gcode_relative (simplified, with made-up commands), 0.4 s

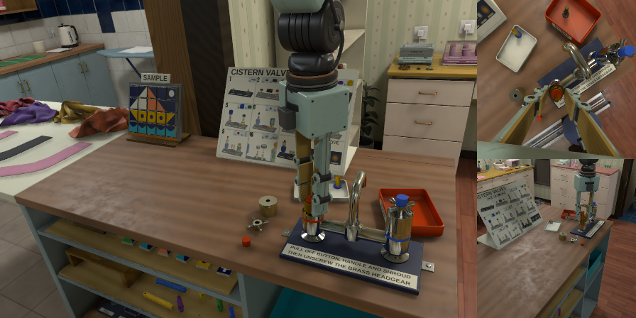R 745 -144 975, 0 0 -100, -70 -72 0, 44. Camera 141 -331 1399, 77 45 -46, 46 -88 -10

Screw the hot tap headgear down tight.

G91 G1 X0.0 Y0.0 Z0.0 A0.0 B0.0 C-0.2 S23.5
